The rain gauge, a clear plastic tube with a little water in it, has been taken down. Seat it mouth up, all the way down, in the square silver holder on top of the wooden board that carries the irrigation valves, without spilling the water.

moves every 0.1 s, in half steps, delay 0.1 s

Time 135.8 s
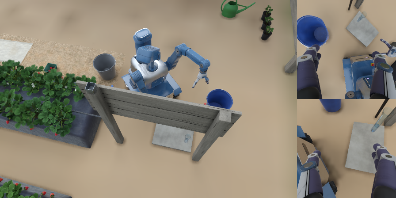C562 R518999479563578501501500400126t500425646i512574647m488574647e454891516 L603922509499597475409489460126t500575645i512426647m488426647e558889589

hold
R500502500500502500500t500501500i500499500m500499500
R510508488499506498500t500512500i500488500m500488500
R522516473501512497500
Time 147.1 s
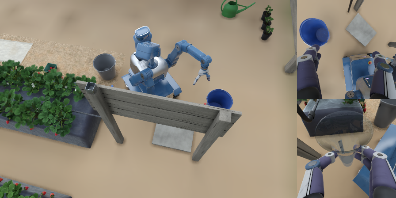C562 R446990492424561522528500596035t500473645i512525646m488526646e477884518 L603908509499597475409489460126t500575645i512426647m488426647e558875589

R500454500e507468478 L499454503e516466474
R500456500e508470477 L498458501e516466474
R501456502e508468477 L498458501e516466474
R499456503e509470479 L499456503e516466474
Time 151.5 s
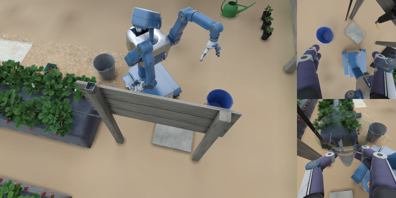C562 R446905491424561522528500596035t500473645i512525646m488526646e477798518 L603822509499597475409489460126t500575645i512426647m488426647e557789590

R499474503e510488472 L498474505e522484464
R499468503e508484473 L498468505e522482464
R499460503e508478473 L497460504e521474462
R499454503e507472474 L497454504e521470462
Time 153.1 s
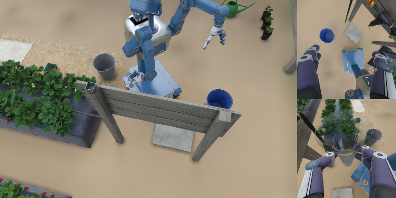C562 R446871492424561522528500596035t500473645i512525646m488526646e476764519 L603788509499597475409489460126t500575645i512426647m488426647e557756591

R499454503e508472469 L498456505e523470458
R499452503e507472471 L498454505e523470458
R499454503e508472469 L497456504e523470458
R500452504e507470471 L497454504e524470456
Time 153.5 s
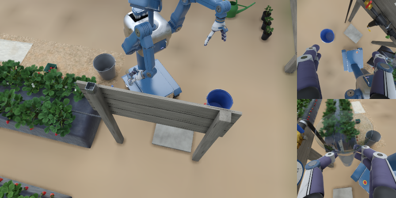C562 R446862491424561522528500596035t500473645i512525646m488526646e476755519 L603779509499597475409489460126t500575645i512426647m488426647e557747591

R500454504e508472469 L497454504e524470456
R499452503e506470469 L497452504e524470456
R499454503e507472467 L497456504e524470456
R501450502e506470469 L497454504e524470456
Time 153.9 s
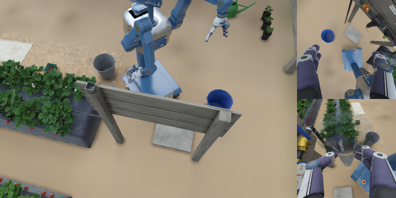C562 R446853492424561522528500596035t500473645i512525646m488526646e476745520 L603770509499597475409489460126t500575645i512426647m488426647e557737591

R500454504e508474469 L497456506e524472456
R500456504e508474469 L498456505e524472456
R500456504e507474467 L498456505e526474455
R499456503e507474467 L497458504e525474453
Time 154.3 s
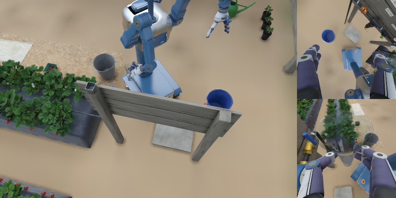C562 R446843492424561522528500596035t500473645i512525646m488526646e476736520 L603760509499597475409489460126t500575645i512426647m488426647e557728591

R499454503e506474468 L497456504e525474453
R499456503e507474467 L497458504e525472453
R500456504e509474466 L498456505e525472453
R500456504e509474466 L497456506e525472453
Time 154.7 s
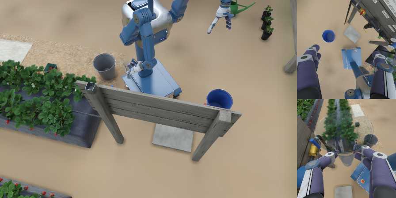C562 R446834491424561522528500596035t500473645i512525646m488526646e476727520 L603752508499597475409489460126t500575645i512426647m488426647e557719591

R500452504e506472469 L498452505e527472452
R499452503e507472467 L497456504e527474452
R499454503e507472467 L497456504e527472449
R499456503e508474464 L496456505e527472452
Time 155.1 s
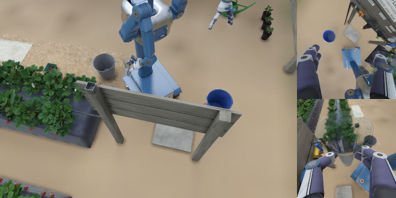C562 R446825491424561522528500596035t500473645i512525646m488526646e476718520 L603742509499597475409489460126t500575645i512426647m488426647e557710591

R500454504e507474467 L497456506e526474450
R500454504e507474467 L498458505e527476449
R500456504e508474464 L498458505500500500500e527474449
R500460504e509476461 L497460504e527474449
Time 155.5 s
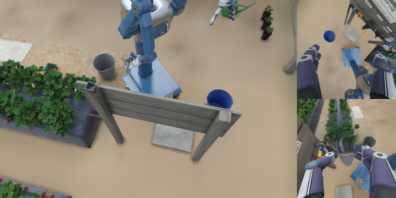C562 R446816491424561522528500596035t500473645i512525646m488526646e476709520 L603733508499597475409489460126t500575645i512426647m488426647e556701591

R499460503e511476460 L497460504e527474452
R499464503e512480458 L496466505e527474452
R500470504e510486459 L497472506e528480454
R498478505e509494461 L498478505e528492451
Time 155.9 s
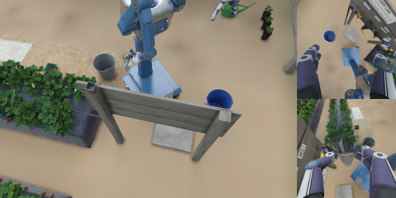C562 R446808491424560522528500596035t500473645i512525646m488526646e477701519 L603726508499597475409489461126t500575645i512426647m488426647e556692592

R498484505e506504465 L498486505e529504448
hold
hold
hold
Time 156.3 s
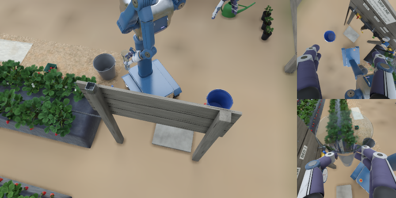C562 R446806491424561522528500596035t500473645i512525646m488526646e477698519 L603723509499597475409489461126t500575645i512426647m488426647e556688592

R500480491500504500500
R496462475500508500500
R488446456500512500500 L496496505
R478434441500512500500
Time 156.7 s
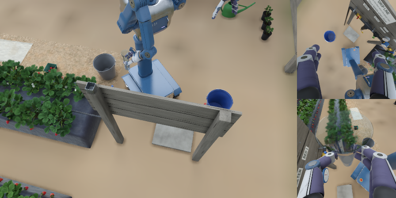C562 R446802489424561525531500595035t500473645i512525646m488526646e470696516 L604723509499597475409489461126t500575645i512426647m488426647e556688592

R468426431501508502500
R461426426499504503500
R455426424499500503500
R454428425499496503500
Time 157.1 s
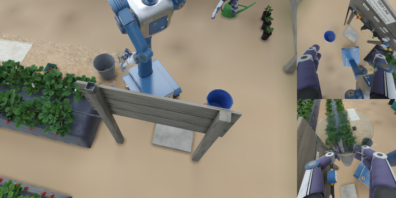C562 R441788475426561530537499593035t500473645i512525646m488526646e444695506 L603723508499597475409489461126t500575645i512426647m488426647e556688592

R453428423499492503500
R450428422499488503500
R451428424501484502500
R454428425501480502500
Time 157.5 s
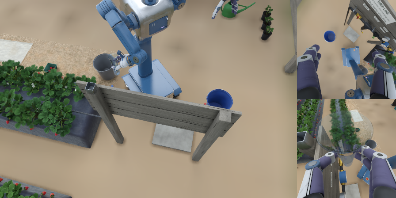C562 R432775458425561526533500594035t500473645i512525646m488526646e428699503 L603723508499597475409489461126t500575645i512426647m488426647e556689592

R455428427499480503500
R452424426499480503500
R446428431499482503500
R437432436499484503500
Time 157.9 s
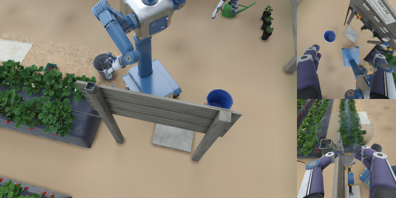C562 R422760441422561517521499598035t500473645i512525646m488526646e423701502 L603723509499597475409489461126t500575645i512426647m488426647e556689592

R423442444499488503500
R415454450
R420470463
R431484477501500502500
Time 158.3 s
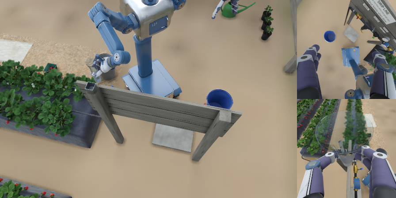C562 R408749428421561511513500599035t500473645i512525646m488526646e416705500 L603723508499597475409489461126t500575645i512426647m488426647e556689592

R446490488
R459494495499502503500
R476496501
hold
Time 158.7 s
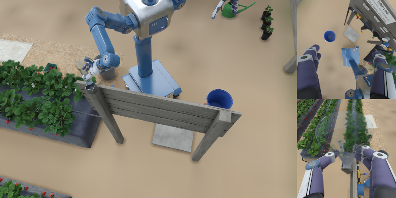C562 R397747423421560512514499599035t500473645i512525646m488526646e411709497 L603723508499597475409489461126t500575645i512426647m488426647e556689592

hold
hold
hold
hold
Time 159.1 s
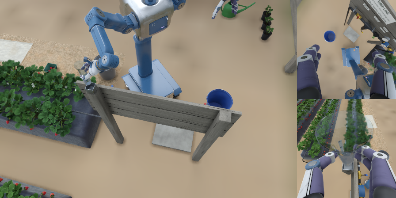C562 R396747423421560511514500599035t500473645i512525646m488526646e411709497 L603723508499597475409489461126t500575645i512426647m488426647e556689592

R494498510
hold
hold
R494498510
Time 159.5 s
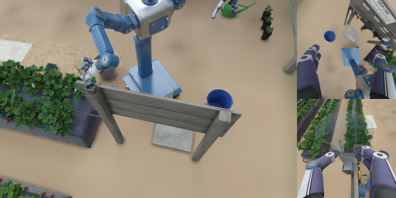C562 R396747423421560511514500599035t500473645i512525646m488526646e411709497 L603723508499597475409489461126t500575645i512426647m488426647e556689592

hold
R494500510
R494510510500504496500
R492522511501506493500
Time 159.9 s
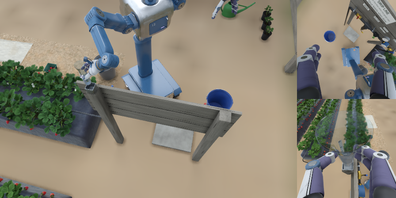C562 R396748423421560511514500599035t500473645i512525646m488526646e411709497 L603723508499597475409489461126t500575645i512426647m488426647e556689592

R490532512501506493500
R492536511500504496500
R493536508
R493536508
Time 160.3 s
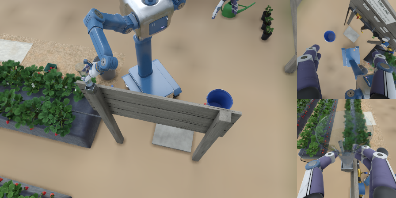C562 R395754424424563514517499599035t500473645i512525646m488526646e408712496 L603723508499597475409489461126t500575645i512426647m488426647e556689592

R494536510
R494536510
R492536511
R492532511
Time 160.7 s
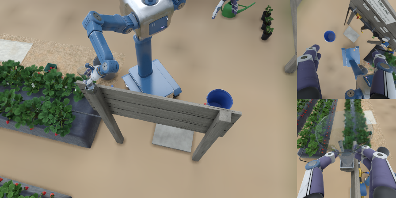C562 R396762424424563513517500599035t500473645i512525646m488526646e406714495 L603723508499597475409489461126t500575645i512426647m488426647e556689592

R492526511
R494520510
R494516510
R492512511
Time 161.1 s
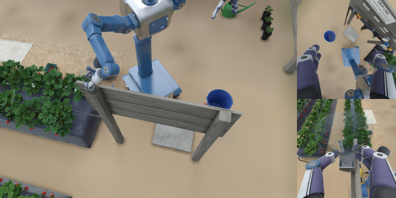C562 R395769424424563513517500599035t500473645i512525646m488526646e404717494 L603723508499597475409489461126t500575645i512426647m488426647e556689592

R491510509
hold
hold
hold
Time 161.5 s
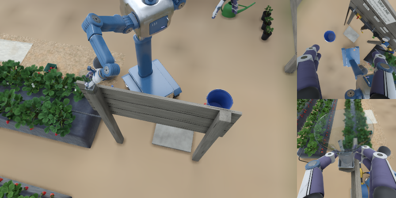C562 R395769424424563513517500599035t500473645i512524646m488526646e404717493 L604723509499597475409489461126t500575645i512426647m488426647e556688592

Rt500508498i500495499m500493498
Rt500503500i500498500m500498500
R492506506t500499500i500501500m500501500
R492502506t500497500i500503500m500503500
